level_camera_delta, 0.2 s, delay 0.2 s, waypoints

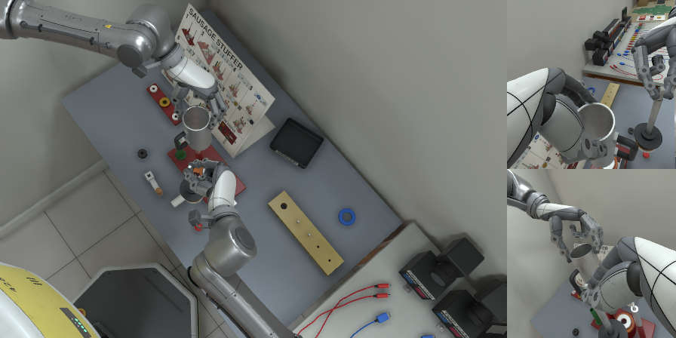R -81 905 287, -70 57 43, 53 0 85, 0, tips 17 44 134, 17 62 136, 7 49 67, -11 47 60. L -72 909 415, -6 91 -41, -99 0 15, 56, tips 13 -14 134, 27 -85 136, 7 -86 135, -11 -47 60. Base. Camera 1340, 6 95 31, 100 -7 0

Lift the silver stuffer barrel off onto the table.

R499499500500501500500t502523490i505473487m500500501r500500500 L419500554500493500485t505449482i495527493m500526492r500501502 B500500500
